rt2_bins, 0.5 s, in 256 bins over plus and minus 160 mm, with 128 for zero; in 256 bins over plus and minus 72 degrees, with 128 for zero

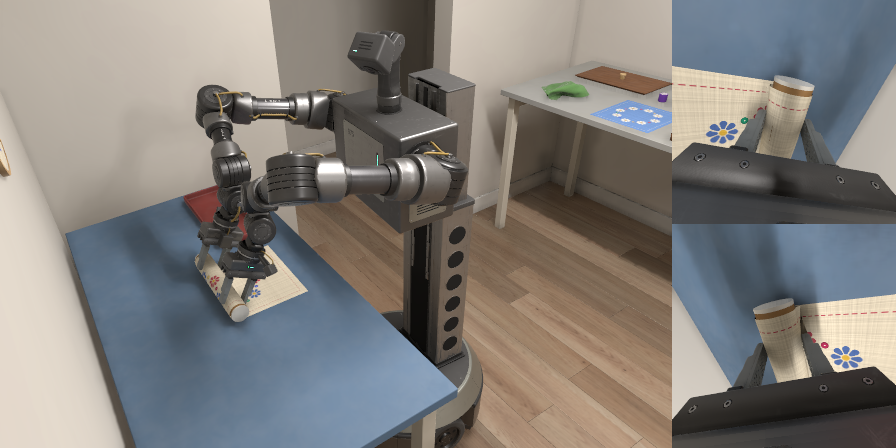R 581 -96 38, 49 4 -87, -87 -7 -49, 49. L 568 74 36, 49 4 -87, 87 7 49, 49. Base. Camera 754 1149 923, -35 -76 -54, -89 45 -7

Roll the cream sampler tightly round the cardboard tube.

0 138 128 125 130 109 128 156 137 129 126 130 109 128 156 128 128 128
